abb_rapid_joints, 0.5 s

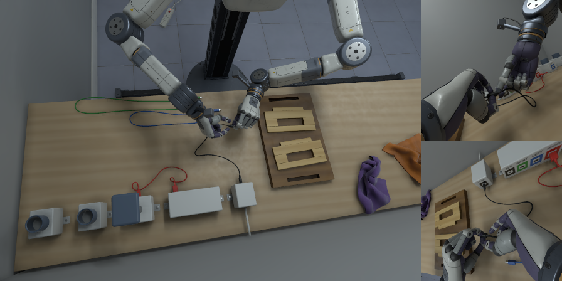R joints 38 50 -44 100 83 -60 77, 544 -149 116, -20 87 -44, 75 -16 -64, 8, tips 15 30 124, 15 63 125, 7 44 74, -10 40 66, -22 39 59. L joints 73 14 -117 98 -35 -66 132, 557 -125 110, 61 -52 -61, -62 17 -76, 1, tips 18 -34 106, 19 -56 108, 7 -44 65, -10 -42 57, -22 -41 52. Torso joints 706. Base. Camera 826 -351 907, -28 16 -95, 13 98 13
T_ROB_R: MoveAbsJ [38.3,50.3,-44.4,99.6,82.6,-59.6,77.4], vmax, fine, tool0;
T_ROB_R: g_MoveTo 8.2;
T_ROB_R: Set_thumb [14.9,30.3,124.1];
T_ROB_R: Set_index [15.2,63.5,125.1];
T_ROB_R: Set_middle [6.6,43.5,74.3];
T_ROB_R: Set_ring [-10.3,40.3,65.8];
T_ROB_R: Set_little [-21.5,38.8,59.5];
T_ROB_L: MoveAbsJ [72.6,13.5,-117.4,98.2,-35.1,-66.2,131.7], vmax, fine, tool0;
T_ROB_L: g_MoveTo 0.9;
T_ROB_L: Set_thumb [18.0,-34.2,106.3];
T_ROB_L: Set_index [18.5,-56.1,108.3];
T_ROB_L: Set_middle [6.7,-44.2,65.0];
T_ROB_L: Set_ring [-10.2,-42.4,57.3];
T_ROB_L: Set_little [-22.0,-41.4,52.3];
Set_torso [706.3];
Set_base [0.0,0.0,0.0];

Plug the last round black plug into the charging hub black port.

T_ROB_R: MoveAbsJ [38.3,50.0,-44.5,99.7,82.3,-59.5,77.7], vmax, fine, tool0;
T_ROB_R: g_MoveTo 0.0;
T_ROB_R: Set_thumb [15.0,37.3,124.1];
T_ROB_R: Set_index [15.5,56.5,125.2];
T_ROB_R: Set_middle [6.6,43.4,74.2];
T_ROB_R: Set_ring [-10.4,40.5,65.8];
T_ROB_R: Set_little [-21.4,39.0,58.8];
T_ROB_L: g_MoveTo 0.0;
T_ROB_L: Set_thumb [18.7,-37.5,105.0];
T_ROB_L: Set_index [19.8,-52.7,106.7];
T_ROB_L: Set_middle [6.7,-44.2,65.2];
T_ROB_L: Set_ring [-9.9,-42.1,56.9];
T_ROB_L: Set_little [-20.9,-41.7,51.6];
